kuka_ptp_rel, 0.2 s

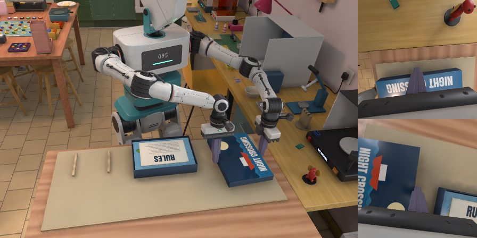R joints 96 -6 -110 62 -88 74 86, 545 48 53, 20 -8 -98, -29 -96 2, 0. L joints 81 27 -81 56 78 -90 -78, 609 254 52, 1 5 -100, 96 -28 0, 0. Torso joints 352. Base. Camera 1194 -565 931, -67 43 -61, 51 86 5

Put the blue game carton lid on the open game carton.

R: PTP_REL {A1 2.38, A2 0.36, A3 1.59, A4 0.38, A5 1.47, A6 2.22, A7 -0.62}
R: GRIP(0.3)
L: PTP_REL {A1 2.74, A2 0.25, A3 -0.34, A4 0.49, A5 1.56, A6 -2.20, A7 0.23}
